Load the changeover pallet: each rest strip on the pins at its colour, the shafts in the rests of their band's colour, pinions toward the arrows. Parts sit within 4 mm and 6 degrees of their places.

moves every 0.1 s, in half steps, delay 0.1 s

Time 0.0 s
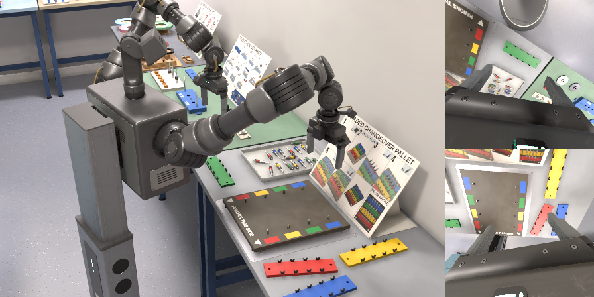C530 R576706596500600500559500419110e539626547 L490704685500600500441500581110e439608719

hold
R500496500 L500496500
R500486500e500488500 L500488500e500488500
R500474500e500474500 L500474500e500474500
R498460500e500460500 L498460500e500460500
R498450500e498452500 L498448500e496452501
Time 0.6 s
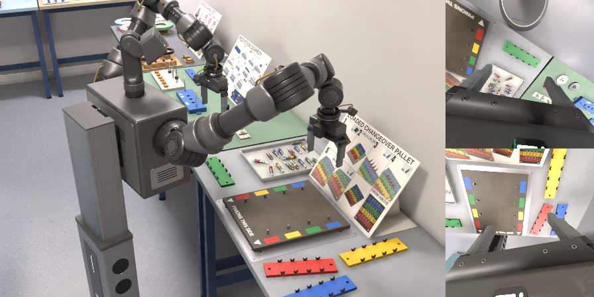C530 R576704596500600500559500419110e539623547 L491702685500600500441500581110e439606718

R498440500e496448503 L498442500e494448499
R500444500e498450502 L500446500e496450499
R500450500e498452500 L500452500e500454500
R500456500e500454500 L500454500e500454500
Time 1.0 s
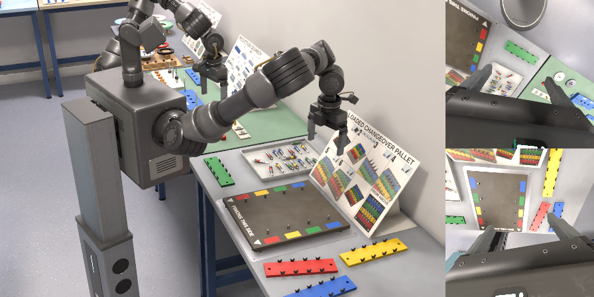C530 R576693596500600500559500419110e538614547 L490691685500600500441500581110e438597718

R500458500e500454500 L500456500e502456502
R500456500e502454500 L500456500e500454500
R500454500e500454500 L498454500e500454500
R498452500e500454500 L498454500e500454500
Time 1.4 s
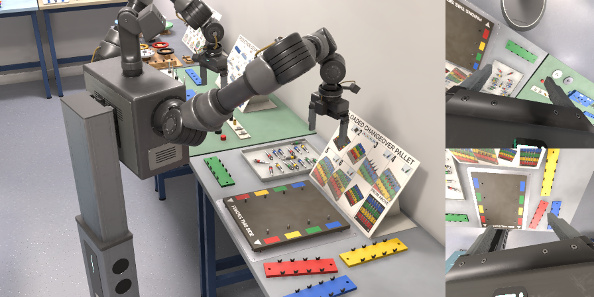C530 R576685596500600500559500419110e538605547 L491683685500600500441500581110e438588718

R498452500e500454500 L498454500e500454500
R500456500e502456500 L500456500e502454500
R500454500e500454500 L500452500e500452500
R500454500e500452500 L500452500e500454500
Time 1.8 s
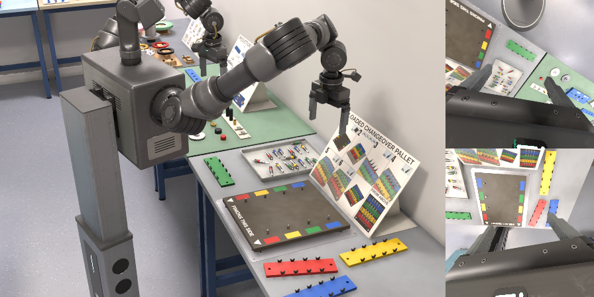C530 R576676596500600500559500419110e538596547 L490674685500600500441500581110e438579718

R500452500e500454500 L500454500e500454500
R500458500e502456500 L500460500e502456502
R498468500e506462497 L500468502e508460503
R498482500e504474497 L500480502e506474503
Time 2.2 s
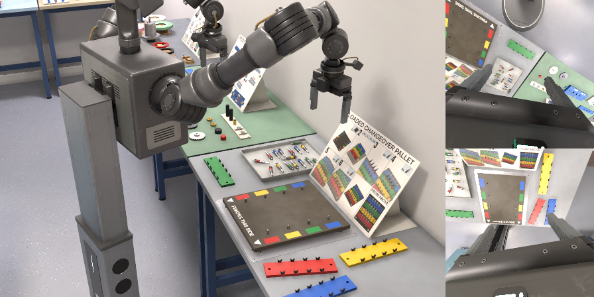C530 R576667596500600500559500419110e539587547 L490665685500600500441500581110e438570718

R500492500 L500492500
hold
hold
hold
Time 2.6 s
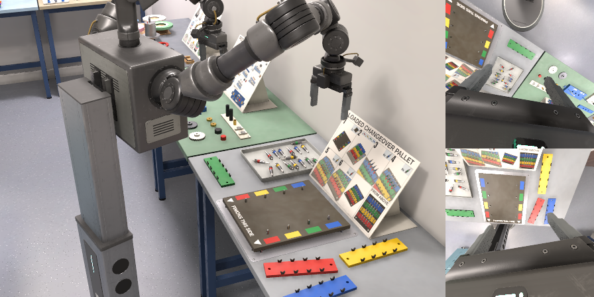C530 R576665596500600500559500419110e539584547 L490663685500600500441500581110e439567719

hold
hold
B500500496
B500500488
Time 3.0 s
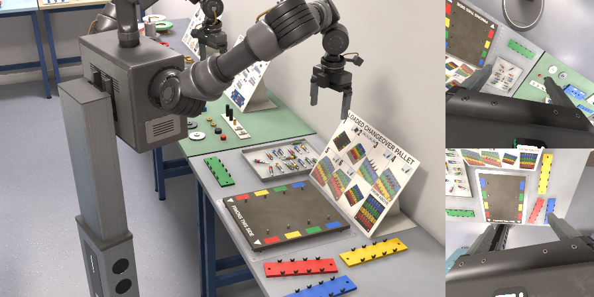C530 R576665596500600500559500419110e539584547 L490663685500600500441500581110e439567719

B500500478
B500500469
B500500461
R499500496 B500500453
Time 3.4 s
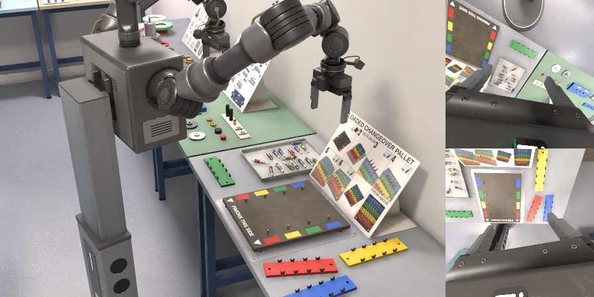C530 R575665588500600500554500416110e535584540 L494663682500600500446500584110e445567717

R499500496 B500500445
L500500498 B500500439
B500500433
R498498498 B500500427
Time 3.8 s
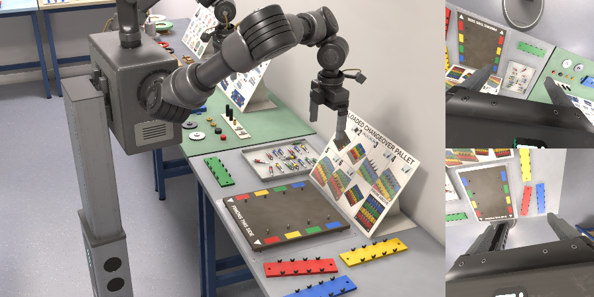C530 R568665564500600500541500409110e521584523 L503663669500600500460500591110e459567712

L500498498 B500500423
B500500420
R498500498 B500500417
B500500415
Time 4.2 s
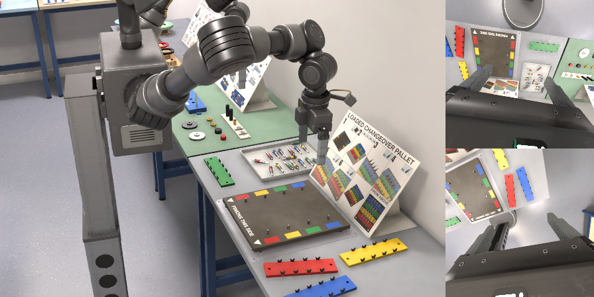C530 R552665532500600500519500402110e497584503 L512663649500600500481500598110e479567701

B500500416
B500500416
B500500418
B500500420
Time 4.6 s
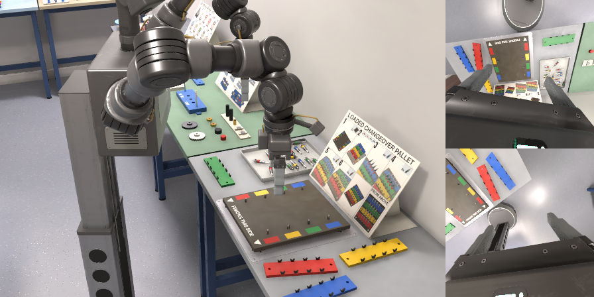C530 R526665502500600500494500400110e465584487 L516663625500600500506500600110e497567684

B500500424
B500500428
B500500433
B500500438
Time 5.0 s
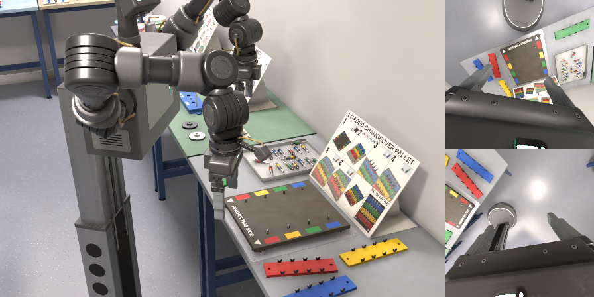C530 R496665481500600500472500404110e434584480 L514663604500600500528500596110e509567665

L500500502 B500500445
R503498504 B500500453
B500500461
L503500504 B500500469
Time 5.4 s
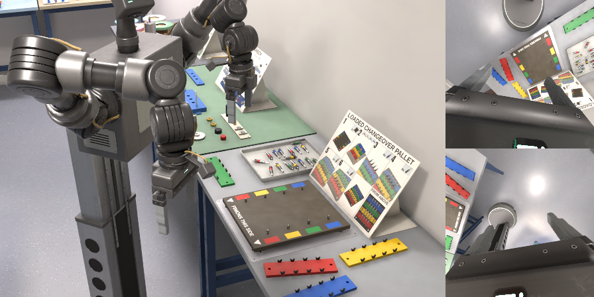C530 R472665470500600500457500410110e411584480 L510663588500600500544500590110e515567649

B500500478
R502500502 B500500487
R504500501 L503500504 B501500493
B505500487
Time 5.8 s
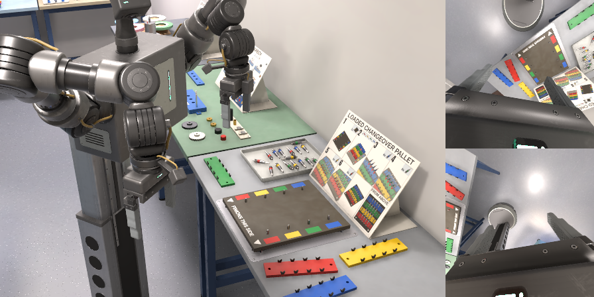C530 R461665467500600500450500413110e401584481 L508663582500600500550500587110e517567642

L502500502 B512500470
R500500498 L501500496 B519499453
B524499441
R497506490 L498502488 B526498436
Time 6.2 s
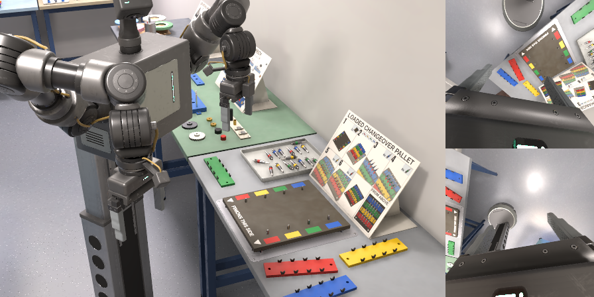C530 R453664463500600500444500417110e394584480 L509662574500600499557500582110e523567632

B525499438
B522499448
B516499463
R501494510 B508500479
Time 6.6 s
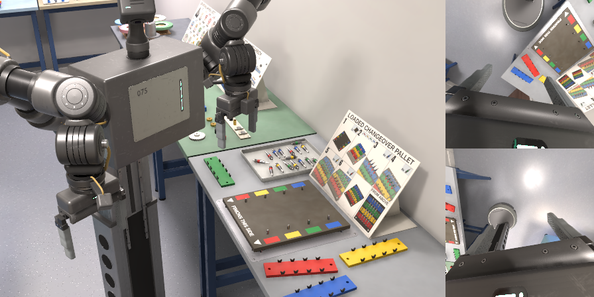C530 R433665451500600500430500429110e378584481 L507663550500600501570500571110e532567608

R503494508 L501498510
R503496508 L501498510
R503498504
hold
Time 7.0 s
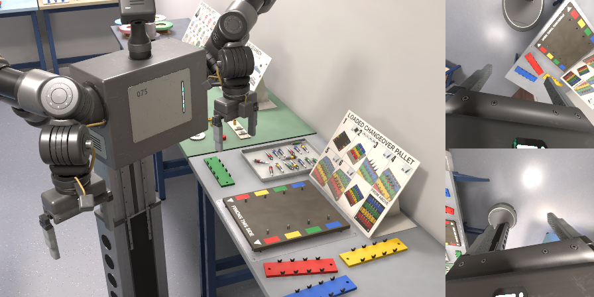C530 R429664451500600500427500431110e375584482 L506663548500600500573500569110e533567603

hold
hold
hold
hold
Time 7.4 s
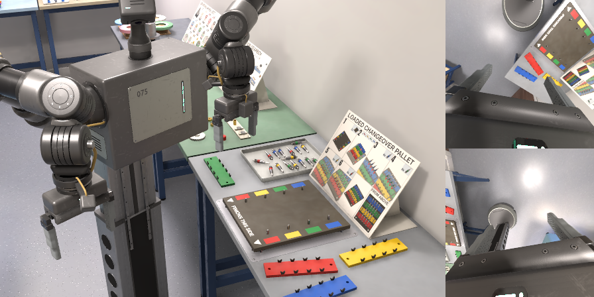C530 R429665451500600500427500431110e375584481 L507663548500600500573500569110e533567603

L510516501500494500464
L523538493500486500500
L544572484500474500500
L561596476500466500500
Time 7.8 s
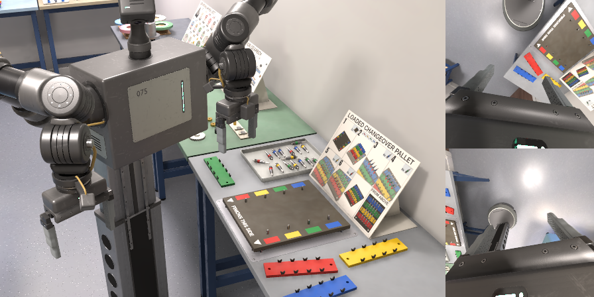C530 R429664451500600500427500431110e375584481 L508666548500600500570500572095e535569601

L571614473500460500500
L575620474500458500500e550578447
L576622476498456498500
L574622476498456498500
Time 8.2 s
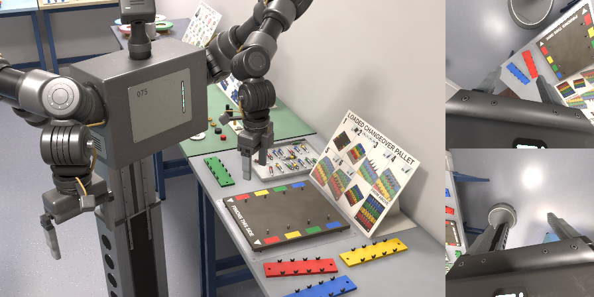C530 R430665451500600500427500431110e375584481 L521686543500600501550500586074e544582592

L573622474498456498500e564614463
L575622472500456500500e563624470
L575622472500456500500e562632480
L577622474500456498500e548628484
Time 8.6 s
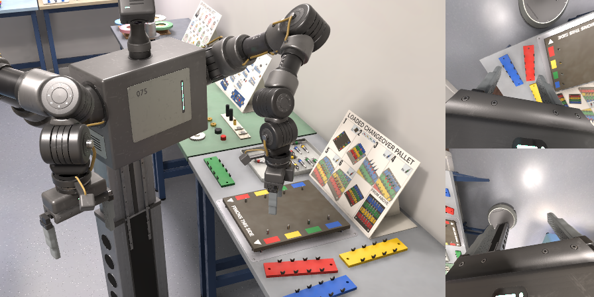C530 R429665451500600500427500431110e375584481 L535709538500600500523500597074e555602584

L575624474498456498500e543632490
L573622474498458498500e527624488
L571622475498458498500
L571620473498458498500e504618487
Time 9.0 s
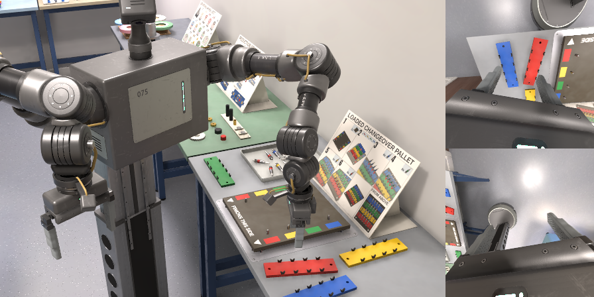C530 R430665451500600500427500431110e375584482 L549733533500600501494499600074e563627581

L569616473498460498500e496622488
L564608478500464498500
L546584484500472498500
L529558490498482498500
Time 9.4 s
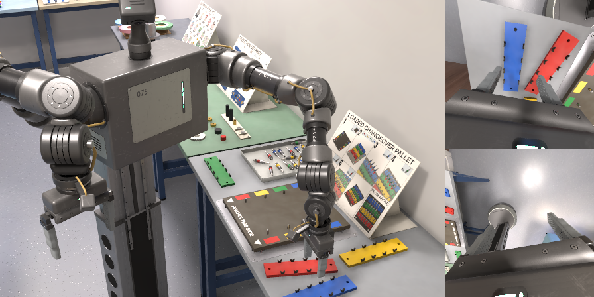C530 R429665451500600500427500431110e375584482 L562755528500600501469499595074e562650578

L513528492
hold
hold
hold
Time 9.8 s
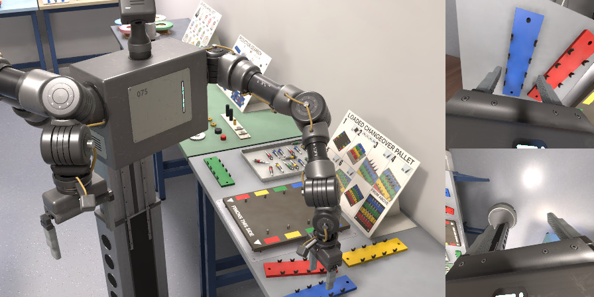C530 R429665451500600500427500431110e375584481 L566763527501600500461500592074e560657577

hold
hold
hold
hold
L499520494
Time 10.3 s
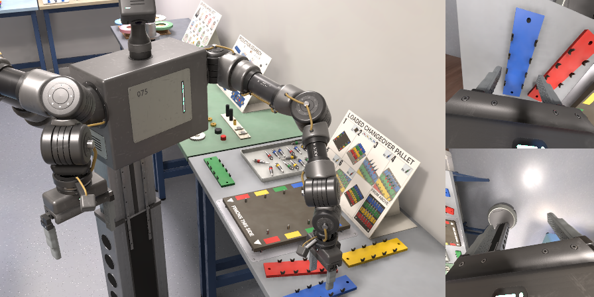C530 R430665451500600500427500431110e375584481 L566763527501600500461500592074e560657577

L501542490500498502500
L499556492
L501554496500500500500
L500544500
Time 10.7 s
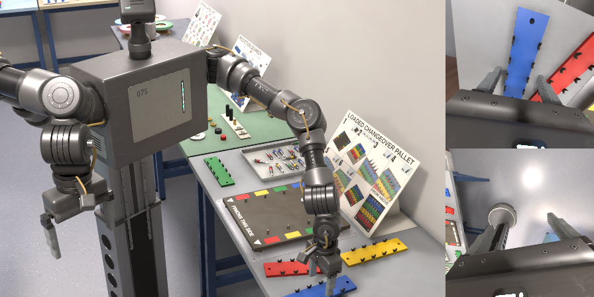C530 R429665451500600500427500431110e375584482 L566769525500600500460500592074e556663575

L500532500
L500518502
L500510500
hold
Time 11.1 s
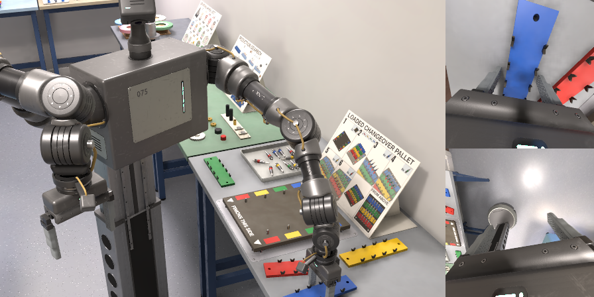C530 R429665451500600500427500431110e375584481 L567776525500600500461500592074e553669573

hold
hold
L500500500500500500472
hold
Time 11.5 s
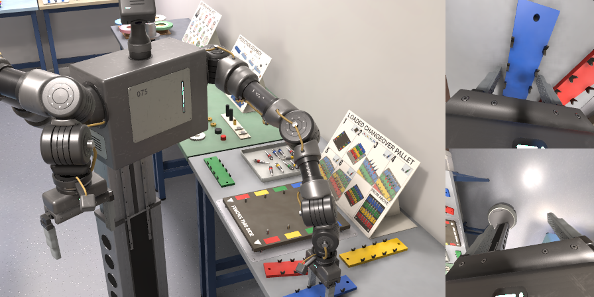C530 R429665451500600500427500431110e375584481 L566777525500600500461500592074e552669573

L500500502
hold
hold
hold
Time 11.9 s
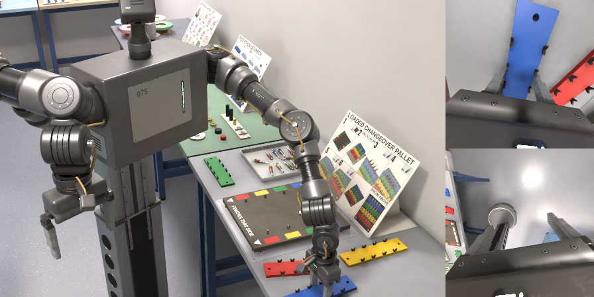C530 R429665451500600500427500431110e375584481 L566777525500600500461500592055e552669573

hold
hold
L500466500
L501432508500496500500
L508404543500482500500
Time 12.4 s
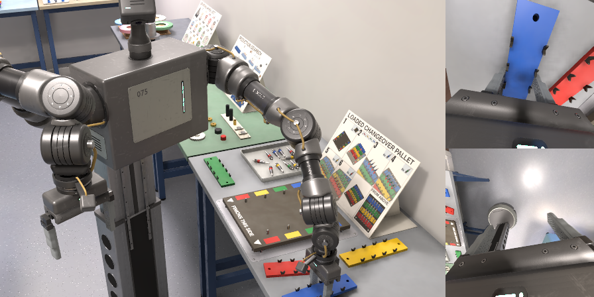C530 R430665451500600500427500431110e375584481 L566774525500600500461500592055e553668574

L511402587500464502500
L516414623500450502500
L519434643500442502500
L518458653500438502500
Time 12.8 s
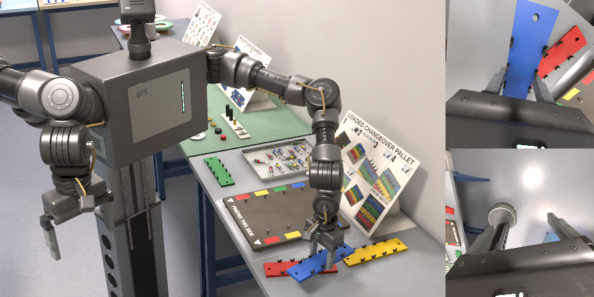C530 R429665451500600500427500431110e375584481 L569757542500600500440500580055e570652589

L518468655500436500500
L518476655502436500500
L519480657502434502500e538486650
Re500500500 L519484659502434502500e526488656
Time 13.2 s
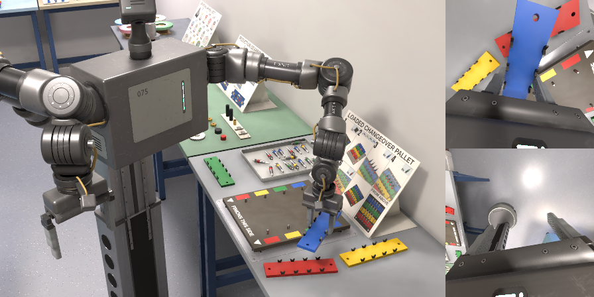C530 R430665451500600500427500431110e375584481 L572751571501600500412501548055e583647617

L519488659500434502500e515488657
L519492659500436500500
L518490655500436500500
L518496651502438500500
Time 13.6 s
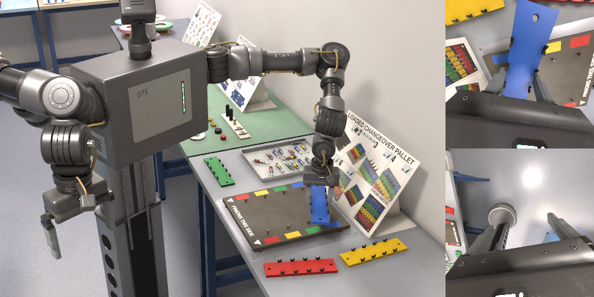C530 R430665451500600500427500431110e375584482 L576748601500600499400500506055e587645648

L516500639502442500500
L512504609502454500500
L508508574500470500500
L505508536500486500500
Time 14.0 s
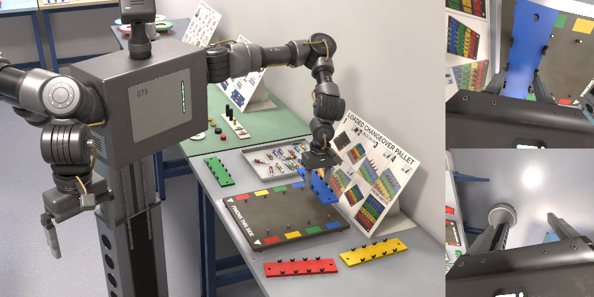C530 R429665451500600500427500431110e375584481 L579749626500600500404500471055e581646675

L502506512
hold
L500500498
L500498498500500500500
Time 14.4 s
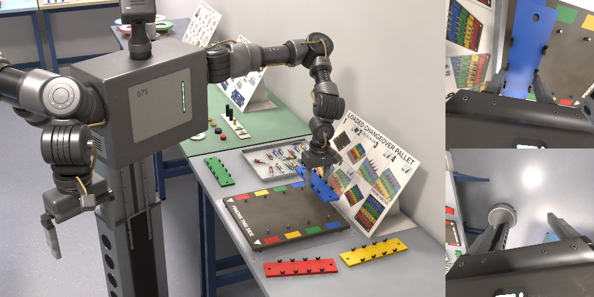C530 R430665451500600500427500431110e375584482 L579750629500600500405500468055e579647680

L500498500
hold
L500516498
L499544494
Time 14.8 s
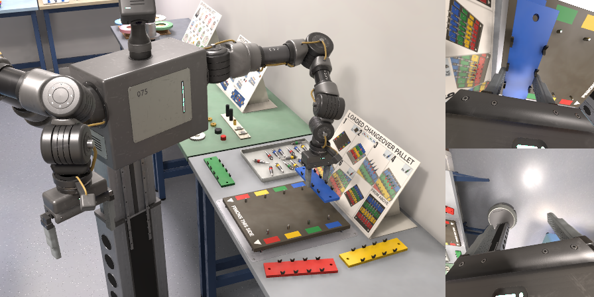C530 R429665451500600500427500431110e375584482 L579750629500600500405500468055e579647679

L499566494
L499572496
L500560500
L500542502
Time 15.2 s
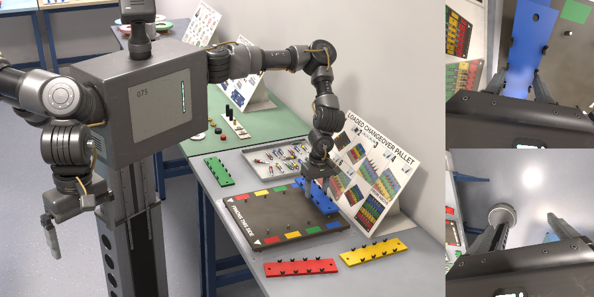C530 R430665451500600500427500431110e375584482 L579762627500600500405500468055e581651674

L500528502
L498522500
L498518498
L500516498
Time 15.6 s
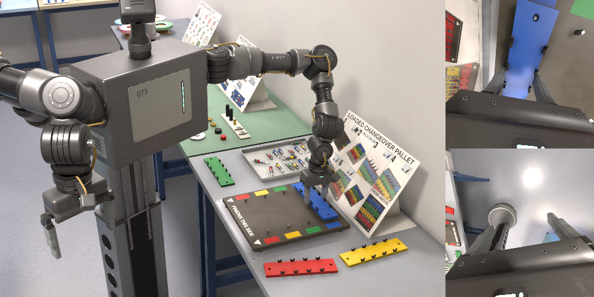C530 R429665451500600500427500431110e375584482 L579768628500600500405500468055e581655672

L500512498
hold
hold
L500502498500500500510
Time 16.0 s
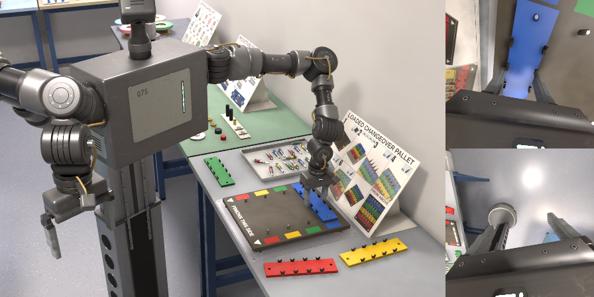C530 R429665451500600500427500431110e375584481 L579770628500600500405500468055e581656671

L500502498500500500509
hold
hold
L500496500
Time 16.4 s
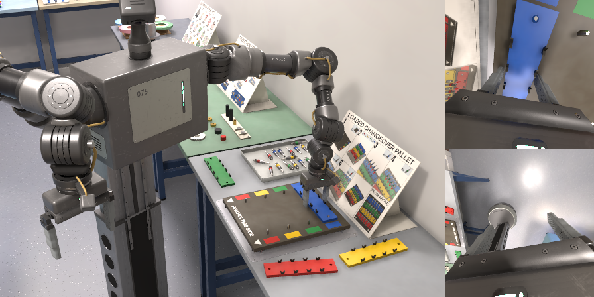C530 R429665451500600500427500431110e375584482 L579770627500600500405500468064e581656671

L500472500500498500500
L507448491500492500500
L529438456500464500500
L553444414500434500510
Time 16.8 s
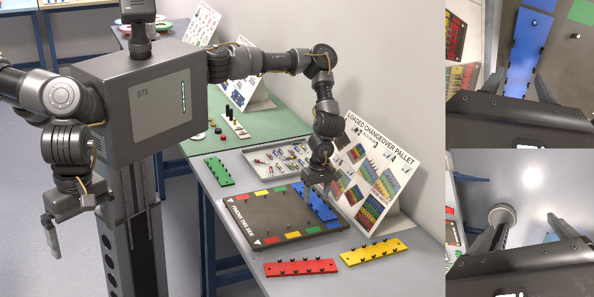C530 R430665451500600500427500431110e375584482 L580764626500600500407500464064e581654672

L570458386500414500500
L577472377502408500500
L578484375502406500500
L579490377500404500500
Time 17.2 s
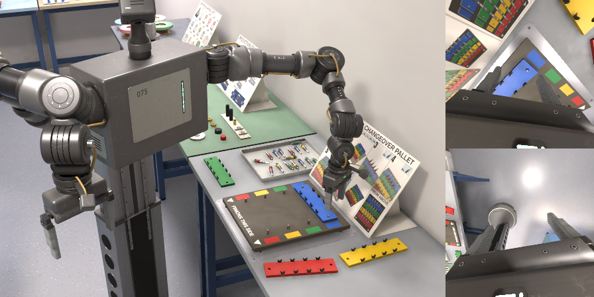C530 R429665451500600500427500431110e375584482 L593756605500600500440500420074e585652658

L577498379500404498500
L575506381500404498500e490526362
L572518384500410498500e478534350
L565528395500420498500e464540349
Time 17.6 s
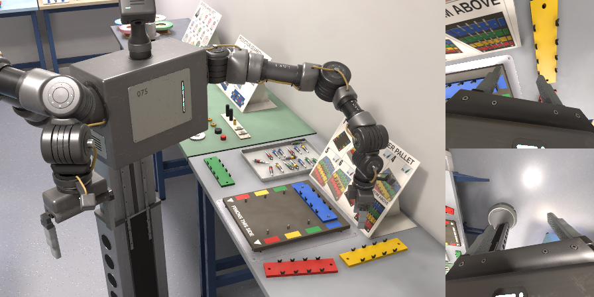C530 R429664451500600500427500431110e375584482 L608756582499600500500500400074e585656634

L546534423500442498500e462542376
L530530454500464498500
L514520484
L506508497500496498500
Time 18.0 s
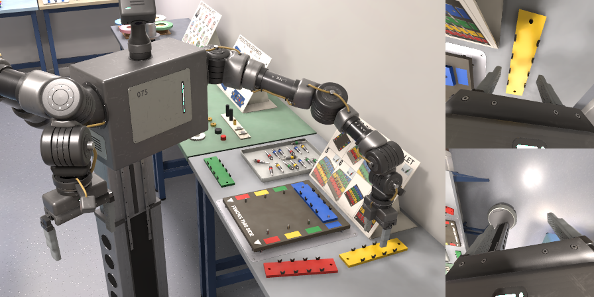C530 R430665450500600500427500431110e375584481 L616762568499600500535500406074e579664609

hold
hold
hold
hold
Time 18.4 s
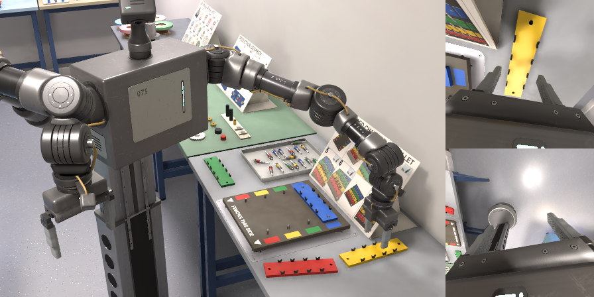C530 R429665451500600500427500431110e375584481 L617763569500600500535500406074e577665607

L502522502
L503542504
L501556504
L500554500
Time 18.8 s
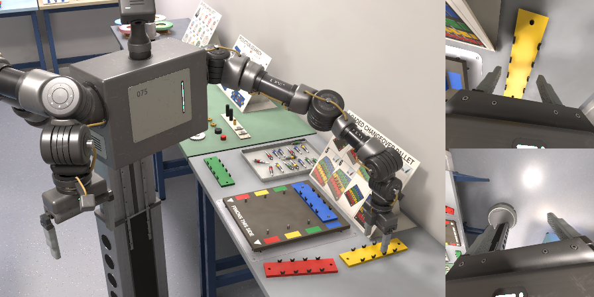C530 R429665451500600500427500431110e375584481 L617768569500600500535500406074e576668605

L500546498
L502534498
L500518500
L500508500
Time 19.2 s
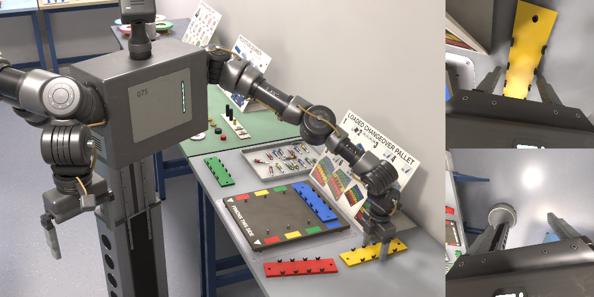C530 R430665451500600500427500431110e375584481 L617776569500600500535500406074e569677598

L500504502
hold
hold
L502500500500500500471
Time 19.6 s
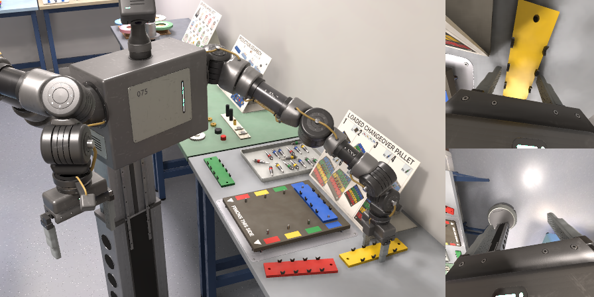C530 R429665451500600500427500431110e375584481 L617777569500600500535500406074e568678597

hold
L500498500
hold
hold
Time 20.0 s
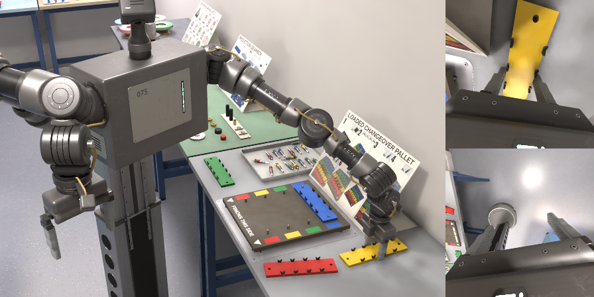C530 R429665451500600500427500431110e375584481 L617777569500600500535500406056e567679597

L500500500
hold
hold
L496470503
L490442503500504500500
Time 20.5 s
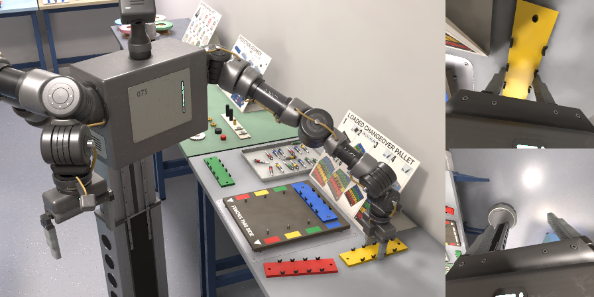C530 R429665451500600500427500431110e375584481 L617777569500600500535500406055e568679597

L475426509500516500500
L452434516500528500500
L438442522500534500500
L427444528500540502500
